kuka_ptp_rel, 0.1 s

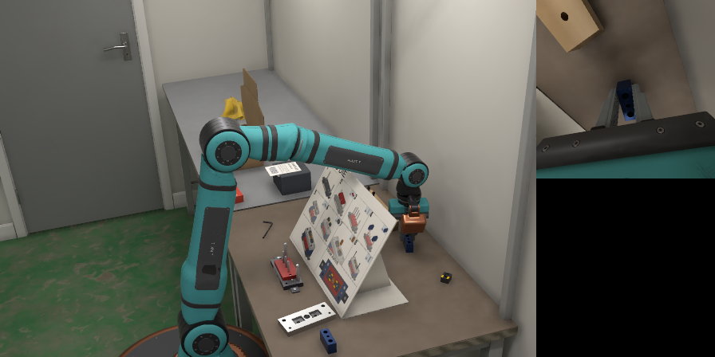R joints -14 7 105 0 68 105, 687 157 30, 0 0 -100, 100 -1 0, 21. Base. Camera 360 -1512 1108, -4 89 -46, 100 1 -6

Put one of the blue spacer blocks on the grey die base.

PTP_REL {A1 0.03, A2 -0.54, A3 -1.32, A4 0.00, A5 1.93, A6 -3.43}
GRIP(0.0)
